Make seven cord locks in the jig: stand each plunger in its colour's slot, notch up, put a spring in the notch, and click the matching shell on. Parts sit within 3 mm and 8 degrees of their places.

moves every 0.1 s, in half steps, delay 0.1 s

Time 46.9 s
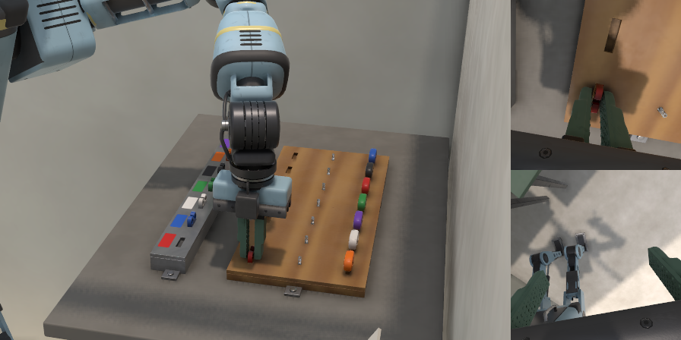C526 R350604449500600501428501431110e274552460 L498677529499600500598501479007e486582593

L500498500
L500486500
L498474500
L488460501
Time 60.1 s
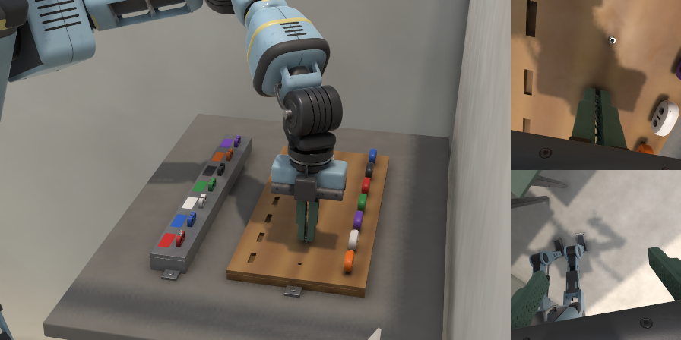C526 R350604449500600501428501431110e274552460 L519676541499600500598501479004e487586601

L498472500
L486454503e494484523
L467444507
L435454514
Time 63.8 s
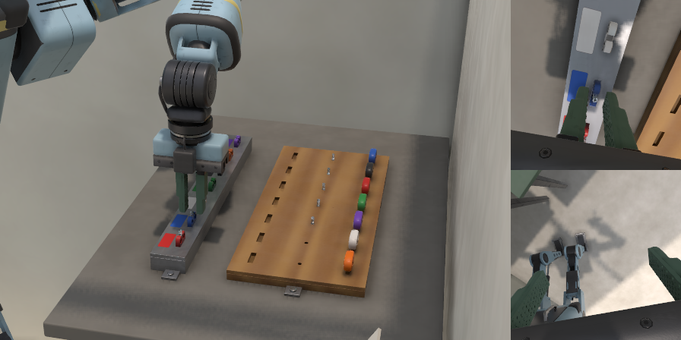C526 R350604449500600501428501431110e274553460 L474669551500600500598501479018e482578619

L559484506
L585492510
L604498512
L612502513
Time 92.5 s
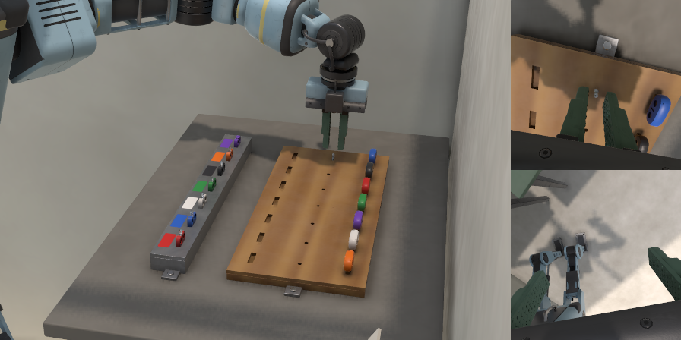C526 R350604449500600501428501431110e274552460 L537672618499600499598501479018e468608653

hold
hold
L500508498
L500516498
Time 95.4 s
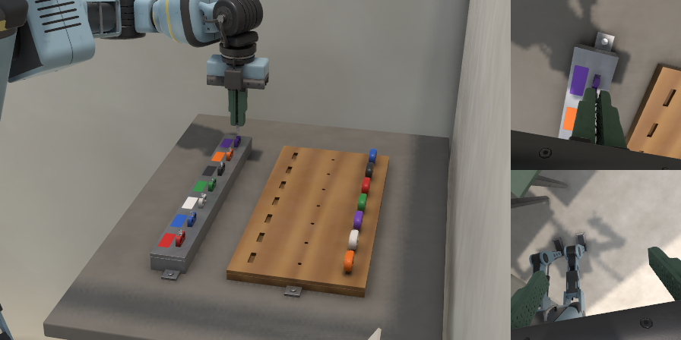C526 R350604449500600501428501431110e274553460 L491666629500600499598500479004e430625675

hold
L500502500
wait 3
L500502500
L500506498
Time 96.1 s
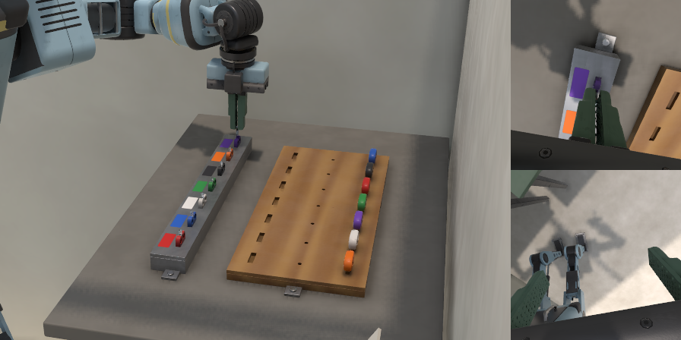C526 R350604449500600501428501431110e274553460 L491667629500600499598500479004e430625675

L500508498
L500510500
L500512500
L500512500
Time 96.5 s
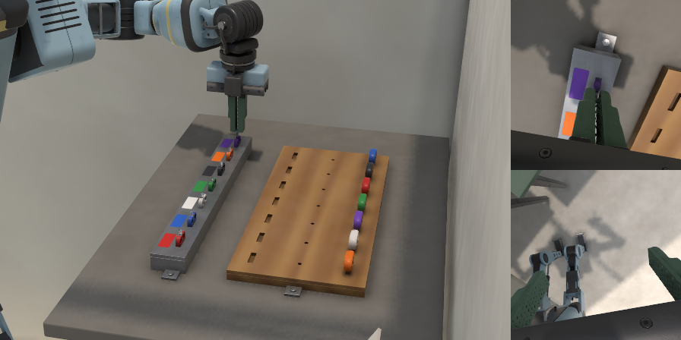C526 R350604449500600501428501431110e274553460 L491669629499600499598500479004e430625675

L500510500
L500508500502500500500
L500506500
L500502500
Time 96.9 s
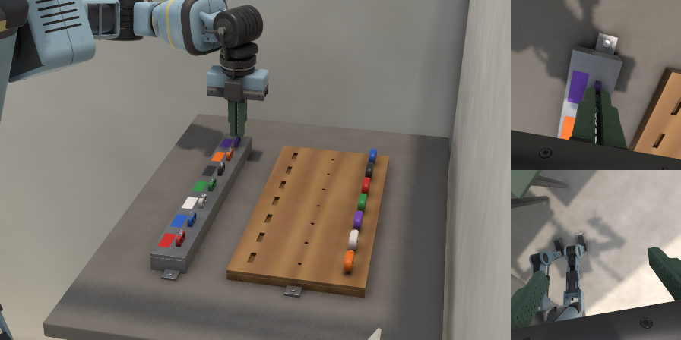C526 R350604449500600501428501431110e274553460 L491671629500600500598500479004e430625675

hold
hold
L500500500500500500514
hold
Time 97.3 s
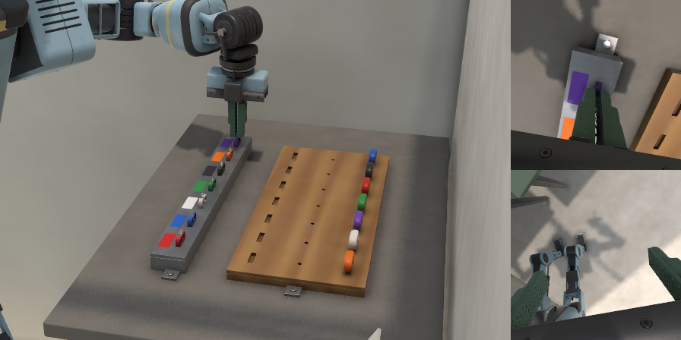C526 R350604449500600501428501431110e274553460 L491671629500600500598500479013e430625675

hold
hold
L500494500500500500508
L500486500
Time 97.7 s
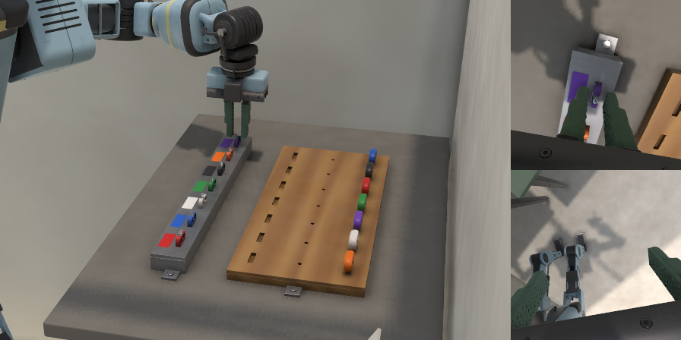C526 R350604449500600501428501431110e274553460 L491670629500600500598500479026e430625675

L512480497
L533478493
L559482486
L582492480498500500500
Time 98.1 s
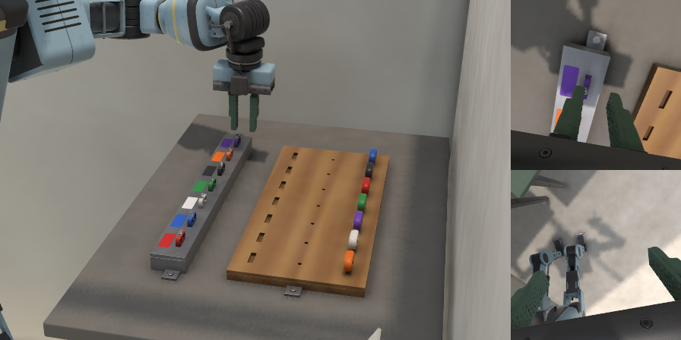C526 R350604449500600501428501431110e274553460 L500666626499600500598501479026e436623673

L594498477
L598500476
L598500476
L598500478
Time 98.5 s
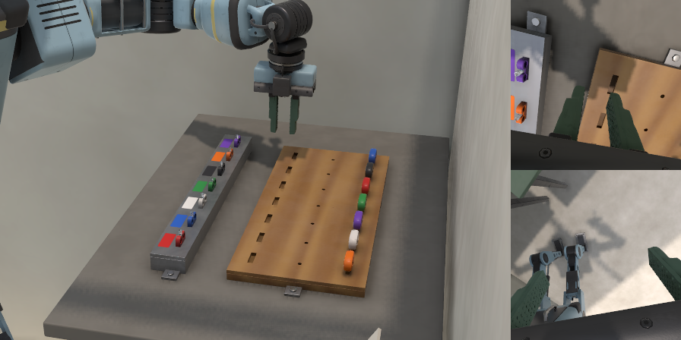C526 R350604449500600501428501431110e274553460 L521666621499600499598501479026e454617665

L598500478500502498500
L598500478
L598500478
L598502478
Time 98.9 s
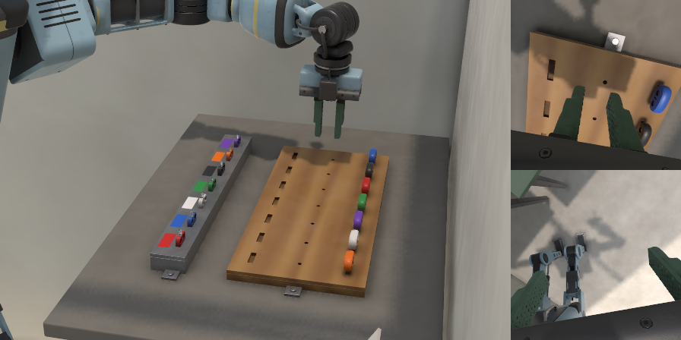C526 R350604449500600501428501431110e274553460 L539665617499600499598501479026e470606651

L588502479
L573504483
L547508489
L522514496
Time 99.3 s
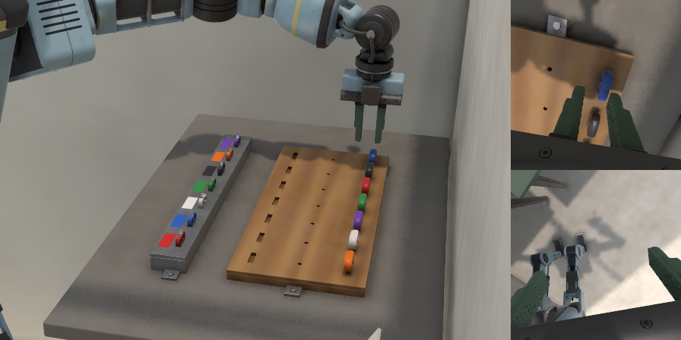C526 R350604449500600501428501431110e274553460 L555667613499600499598500479026e481600633

L506514501
L500508502
hold
L500502500
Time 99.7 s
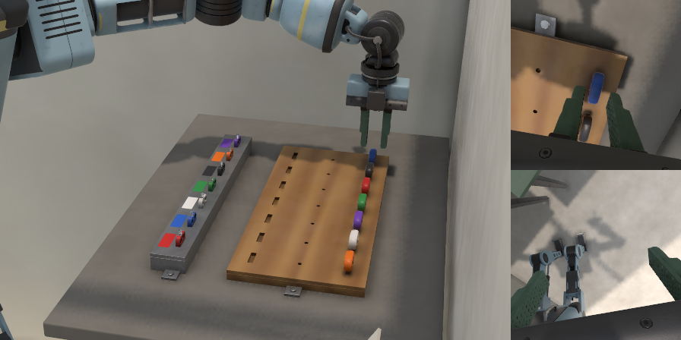C526 R350604449500600501428501431110e274553460 L555668613500600499598500479026e482601632

hold
hold
hold
L498514500e500512500
L498526500
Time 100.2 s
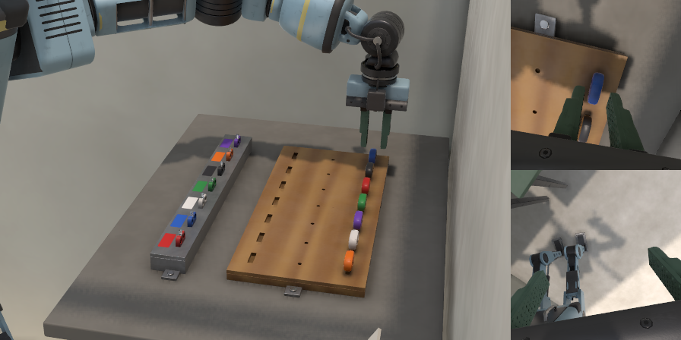C526 R350604449500600501428501431110e274552460 L556669613500600499598500479026e482602632

L500528502
L500520500
L500514500
hold
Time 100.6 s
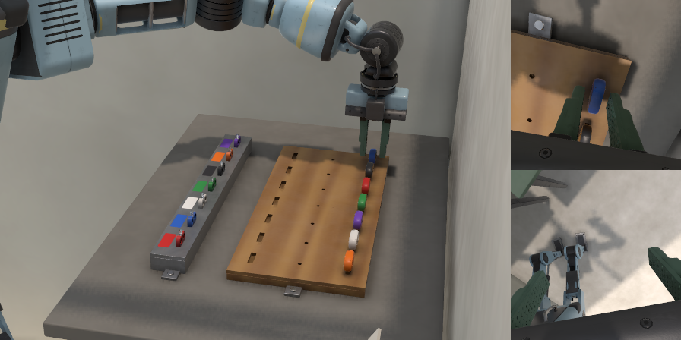C526 R350604449500600501428501431110e274552460 L555674613500600499598500479026e482603632

L500502500
hold
L500500500500500500474
hold
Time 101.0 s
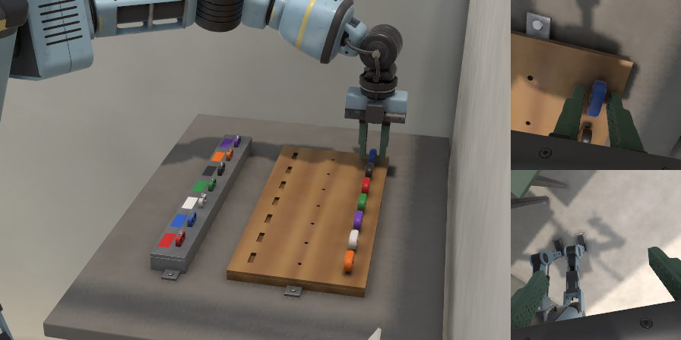C526 R350604449500600501428501431110e274552460 L555675613500600499598500479022e482603632

hold
hold
L500494500
L500486500
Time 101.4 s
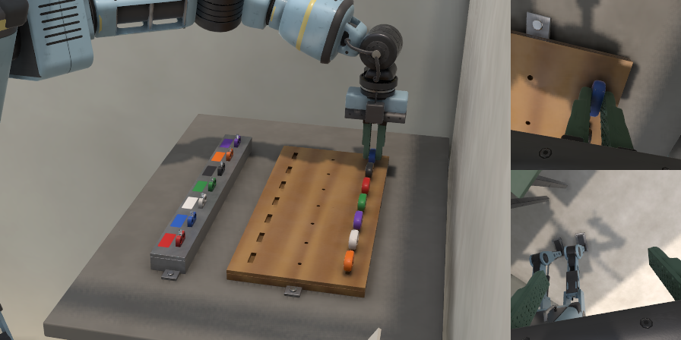C526 R350604449500600501428501431110e274552460 L555674613500600499598500479012e482603632

L500474500
L500464500
L487460489
L463468469
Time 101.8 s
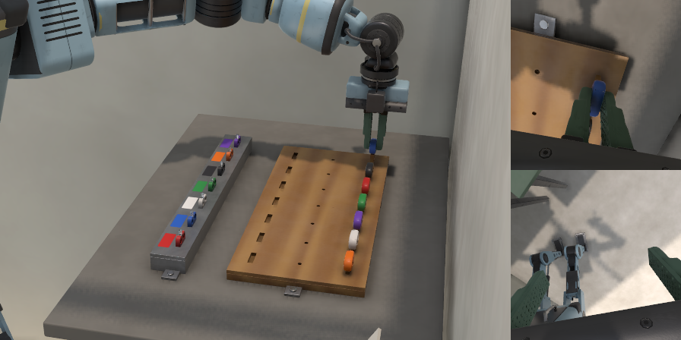C526 R350604449500600501428501431110e274552460 L554667612500600499598500479012e481601634

L441480453
L426492443
L422498437
L419500436
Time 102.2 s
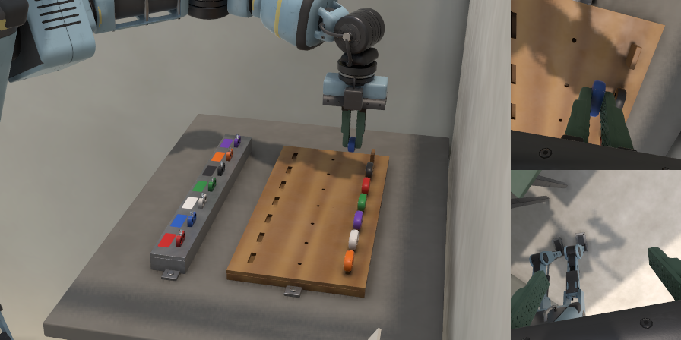C526 R350604449500600501428501431110e274552460 L537664599500600499598500479012e475602644

L419500436
L420500438
L417500436
L419500436
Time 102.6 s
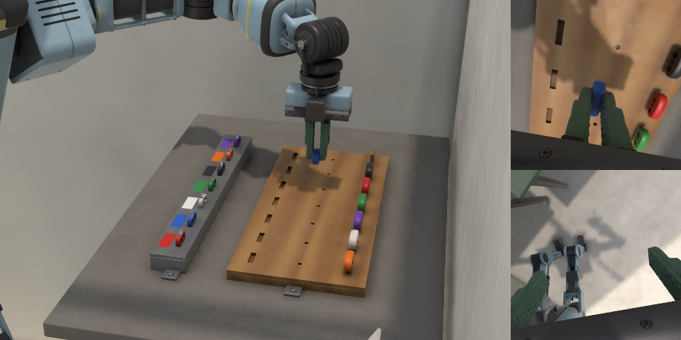C526 R350604449500600501428501431110e274552460 L520664586500600500598500479012e473604647

L419500436
L419500436
L420500438e510494483
L420500438e516492478
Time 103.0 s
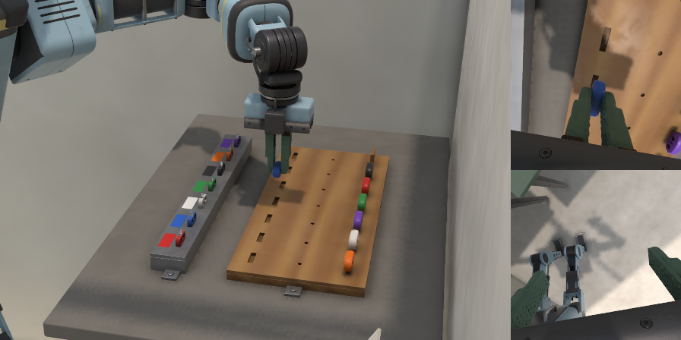C526 R350604449500600501428501431110e274553460 L504664574500600500598500479012e474602645

L419500436e521488470
L419498436e526482459
L417500436e526480453
L419500436
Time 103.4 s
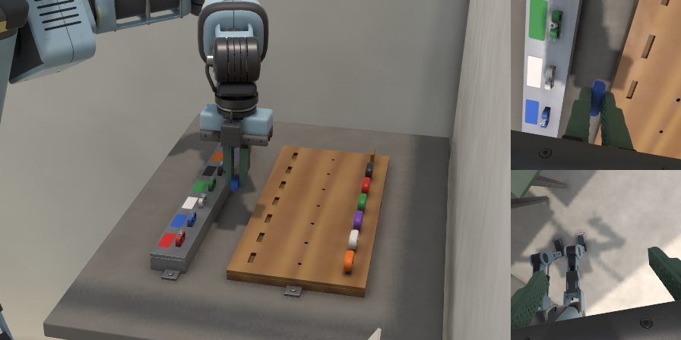C526 R350604449500600500428501431110e274552460 L487664561500600500598500479012e479599637

L428502443
L439502454
L459506470
L483512486
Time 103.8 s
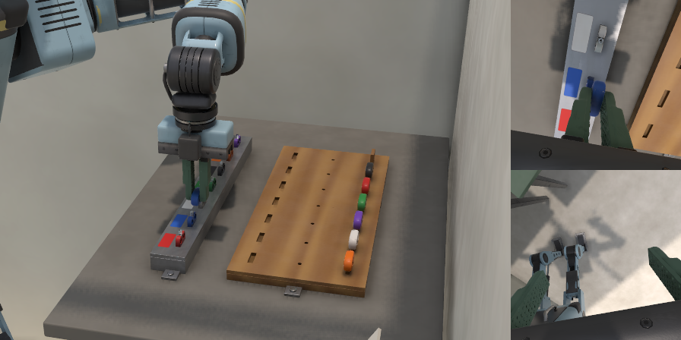C526 R350604449500600501428501431110e274552460 L473665550500600501598500479012e484594626

L498514496
hold
L500504502
hold
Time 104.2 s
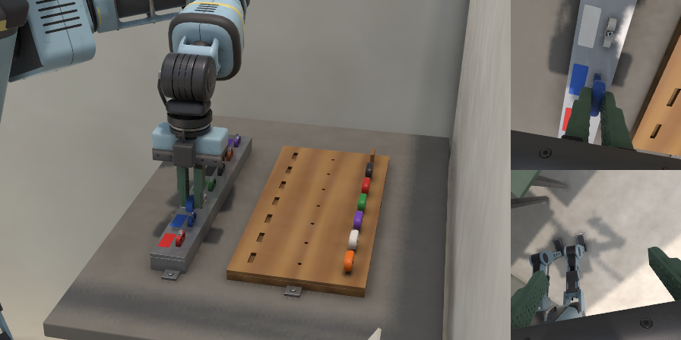C526 R350604449500600501428501431110e274552460 L473667550500600500598500479012e484595625

hold
hold
L502504500
L502508500
L500514500
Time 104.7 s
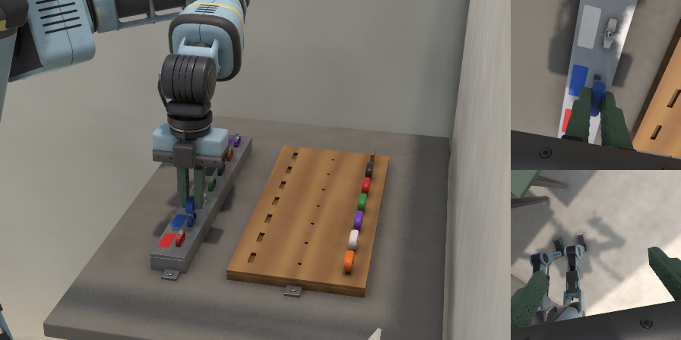C526 R350604449500600501428501431110e274552460 L473668550499600500598501479012e484595625

L500516500
L500518500
L500520500
L500522500
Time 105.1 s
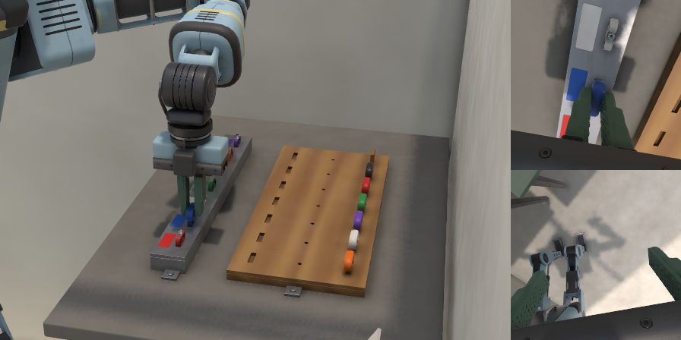C526 R350604449500600501428501431110e274552460 L473672550500600500598501479012e484596624

L500522500
L500524502e504512496
L500530502e504514496
L500532502e504512496
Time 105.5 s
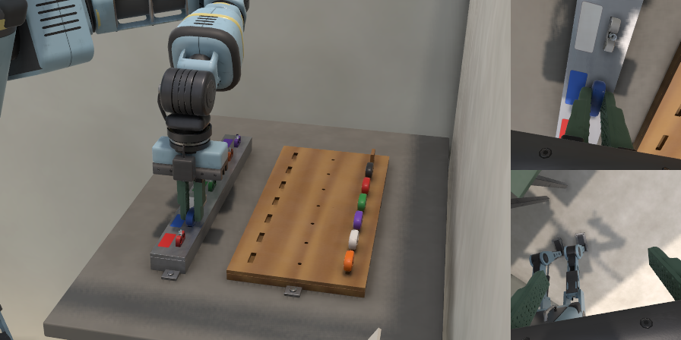C526 R350604449501600501428501431110e274552460 L473673550500600500598500479012e485597624

L500530502e502510496
L500520502e502508498
L500508502
L500500504
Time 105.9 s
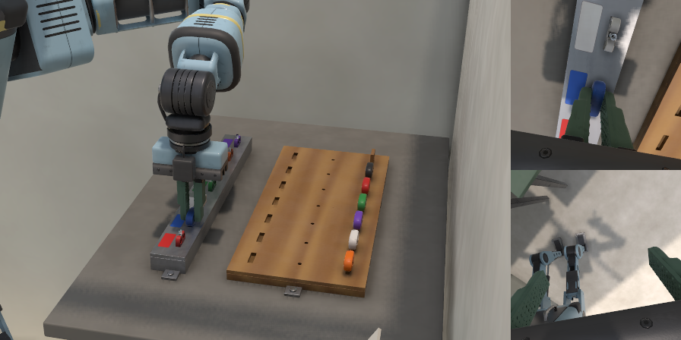C526 R350604449500600501428501431110e274553460 L473673550500600500598500479012e485597624

L500492504
L500490502
hold
hold
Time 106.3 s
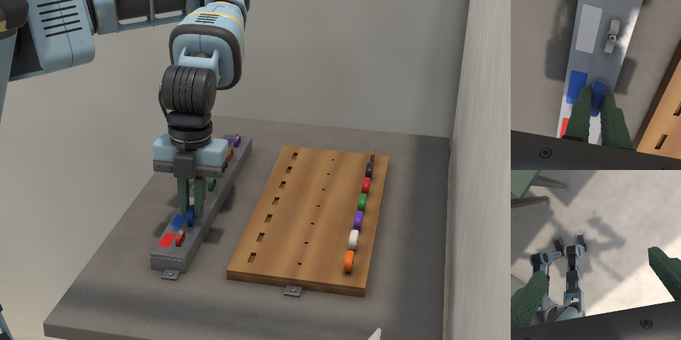C526 R350604449501600501428501431110e274553460 L473672551500600500598501479012e484597625

hold
L500504500
L500510498
hold
L500504500500500500514
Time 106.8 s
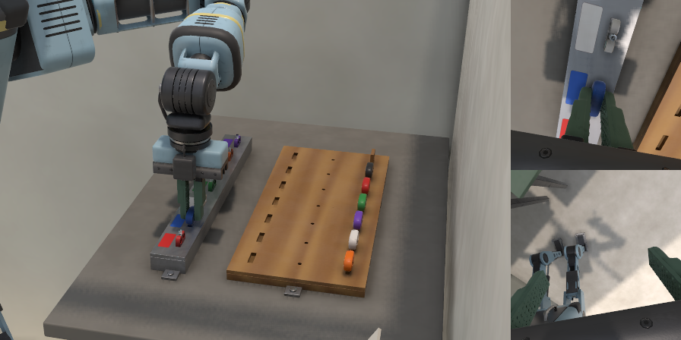C526 R350604449500600501428501431110e274553460 L473673550500600500598500479013e484597624

hold
hold
hold
L500498500
L500482500
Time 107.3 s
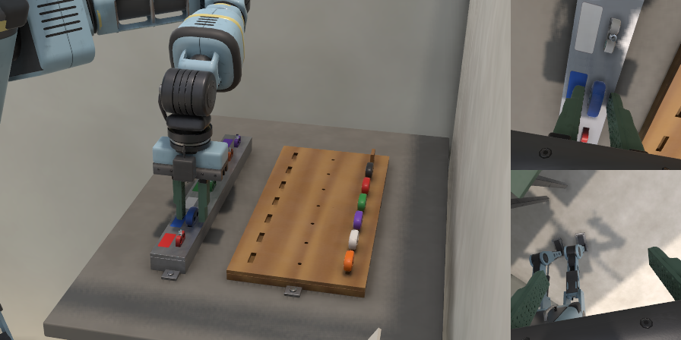C526 R350604449500600501428501431110e274553460 L473673551500600500598501479026e484597624

L506464499
L537464492
L571476485
L594488479e506496479
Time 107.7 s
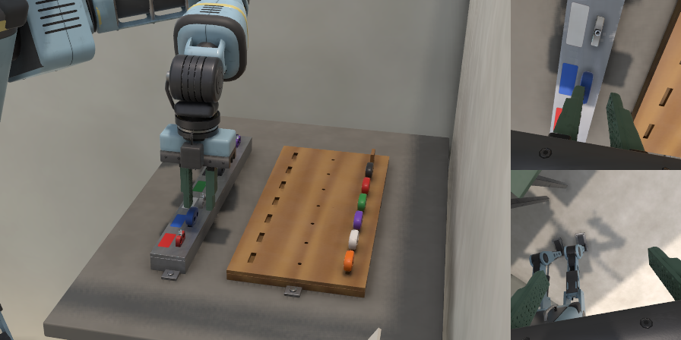C526 R350604449501600501428501431110e274553460 L481666549500600500598500479026e484594624

L606498476e509500471
L610502475e511500465
L610500475e512498455
L610500475e511498451
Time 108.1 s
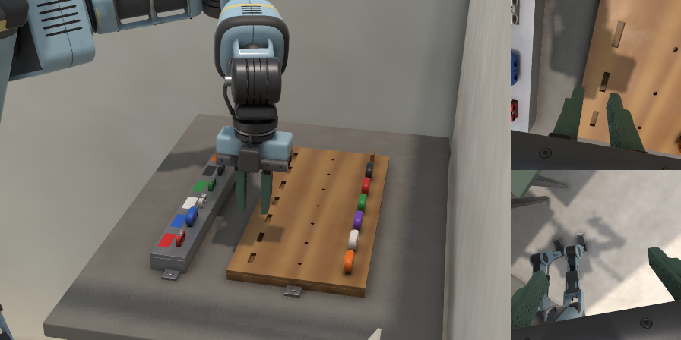C526 R350604449500600501428501431110e274553460 L507666543499600500598501479026e486594617

L612500475e512502441
L612500475e514506432
L608502475e507512427
L592504479
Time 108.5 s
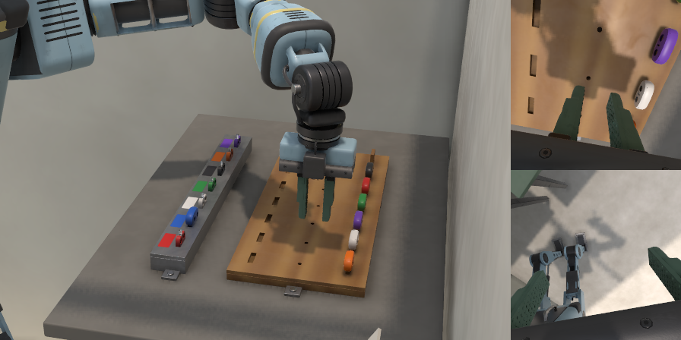C526 R350604449500600501428501431110e274553460 L528666538498600499598501479026e489595602

L573504485
L539510492
L514514497
L502512500
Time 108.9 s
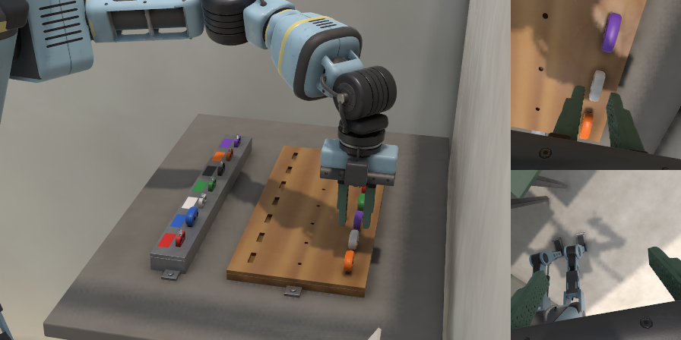C526 R350604449500600501428501431110e274553460 L538668535499600499598501479026e489598593

L500506500
hold
L500502500
hold
hold
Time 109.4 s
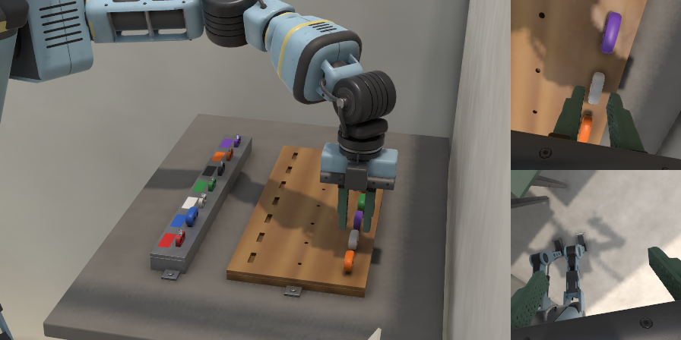C526 R350604449500600501428501431110e274553460 L538669535499600499598501479026e489598593

L500514500
L500526500
L498528500
L500520500
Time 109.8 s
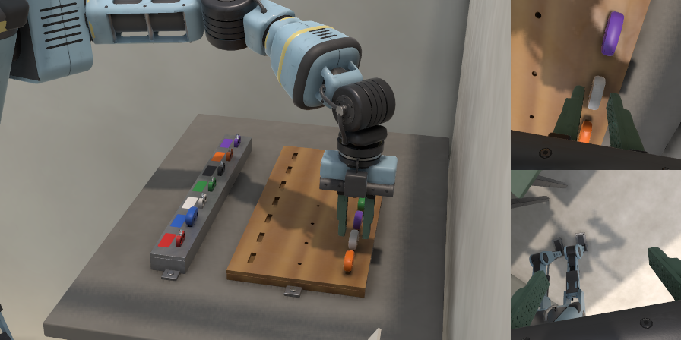C526 R350604449500600501428501431110e274553460 L538673535499600499598501479026e489600593

L500514500
hold
L500502502
L500500502500500500474
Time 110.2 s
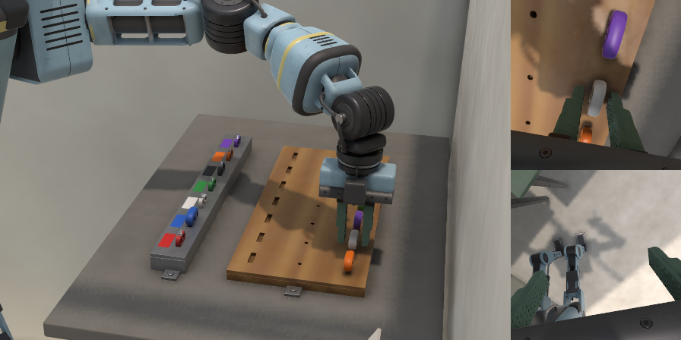C526 R350604449500600501428501431110e274553460 L537675535499600499598501479026e489601593

hold
L500500500
hold
L500498500
L500490500
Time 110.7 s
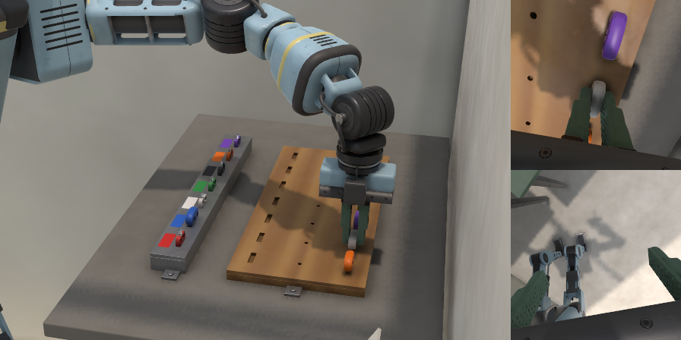C526 R350604449500600501428501431110e274553460 L538675535499600499598501479012e489601593

L500480500
L500468500
L496460502
L473462513e500484538
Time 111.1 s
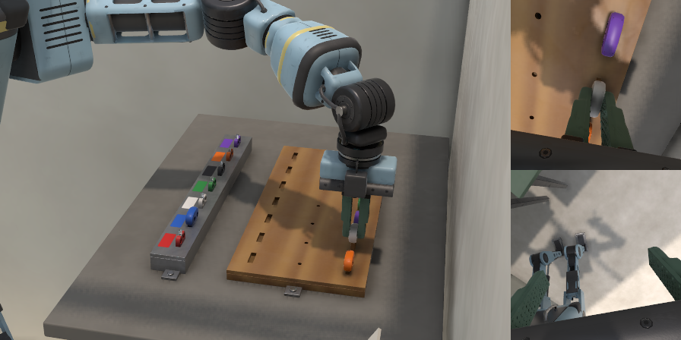C526 R350604449500600501428501431110e274553460 L537669535499600499598500479012e489598594

L446472525
L427484535
L414494541
L410498543
